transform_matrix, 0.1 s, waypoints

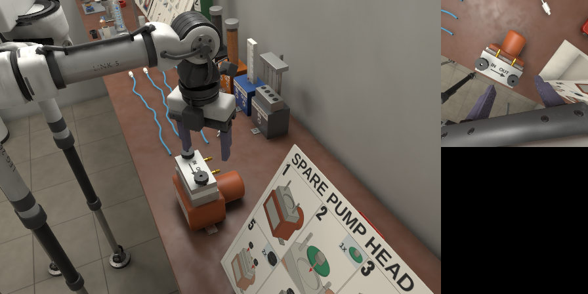R 586 -255 210, -1 0 -100, 89 -46 -1, 72. Base. Camera 601 -773 662, 2 75 -66, 100 -7 -5
matrix: 0.460 0.888 -0.006 0.586 0.888 -0.460 0.003 -0.255 0.000 -0.007 -1.000 0.210; gripper: 0.072
base: 0.000 0.000 0.000

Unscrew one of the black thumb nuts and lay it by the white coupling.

matrix: 0.453 0.892 -0.007 0.586 0.892 -0.452 0.006 -0.255 0.002 -0.009 -1.000 0.209; gripper: 0.042
